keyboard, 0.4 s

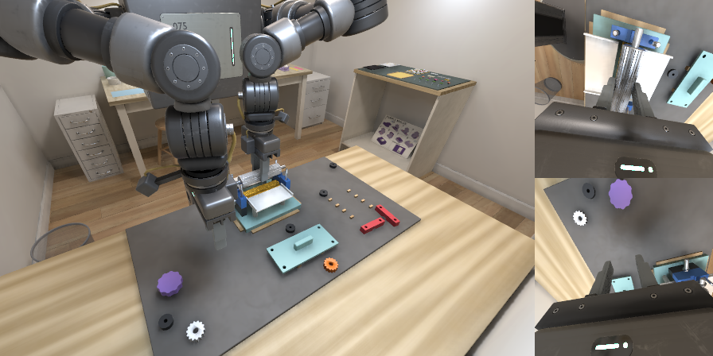R -93 356 306, -1 100 0, -50 0 87, 40. L -15 378 534, 0 100 0, 54 0 -84, 30. Base. Camera 497, 1 59 80, 100 -1 0

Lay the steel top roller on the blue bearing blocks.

L> a1 f10 w1 x30
